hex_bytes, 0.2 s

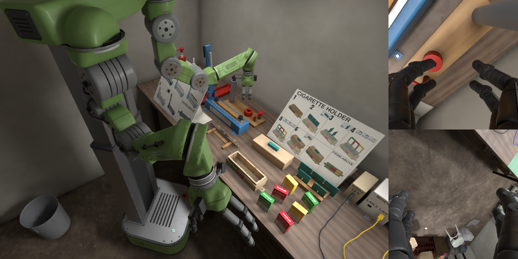R 62 538 216, 30 90 -30, 85 -40 -35, 126, tips 18 -74 147, 18 74 147, -18 74 147, -18 -74 147. L 312 759 1101, 12 99 10, 19 -13 97, 56, tips 18 36 147, 18 -36 147, -18 -36 147, -18 36 146. Base. Camera 898, -1 69 72, 100 1 0

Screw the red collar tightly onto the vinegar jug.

8008008008008008000008008008008008008008008008008008008007616AA9878C88B36A28EA800800800800800800800800800800800800800800800
